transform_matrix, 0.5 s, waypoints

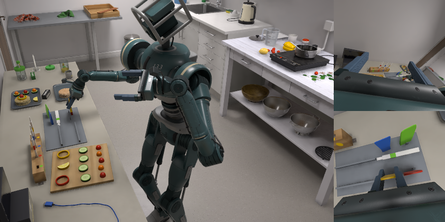R 350 -530 903, 52 -16 -84, -29 -96 0, 27. L 386 197 1331, 67 -74 -7, -69 -65 32, 110. Base. Camera 870 1055 1804, -54 -67 -51, -78 63 0
right matrix: 0.806 -0.290 0.516 0.350 -0.244 -0.957 -0.156 -0.530 0.539 0.000 -0.842 0.903; gripper: 0.027
left matrix: 0.280 -0.685 0.672 0.386 0.166 -0.655 -0.737 0.197 0.945 0.318 -0.069 1.331; gripper: 0.110
base: 0.000 0.000 0.000

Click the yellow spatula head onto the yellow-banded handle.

right matrix: 0.811 -0.279 0.514 0.492 -0.235 -0.960 -0.151 -0.457 0.535 0.001 -0.845 0.997; gripper: 0.000
left matrix: 0.281 -0.685 0.672 0.387 0.166 -0.655 -0.737 0.197 0.945 0.319 -0.070 1.331
